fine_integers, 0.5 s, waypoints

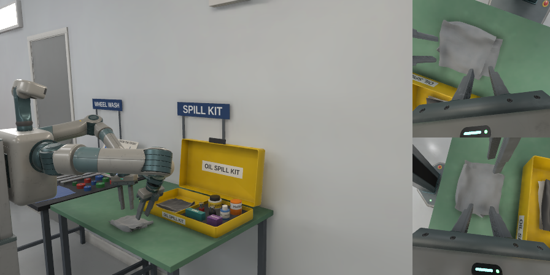R 457 -266 64, -3 46 -89, 100 4 -1, 44. L 471 -121 67, -1 -11 -99, -46 88 -10, 40. Base. Camera -503 -1559 697, 73 66 -16, 67 -74 -1
45695,-26619,6429,-19084,-19880,-4496,4433,47066,-12073,6655,7347,-30080,1682,4046,0,0,0

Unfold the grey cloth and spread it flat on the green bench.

49117,-25565,4308,-18476,-19486,-4356,4433,51028,-14836,3832,90,-31444,-90,4046,-4,1,2
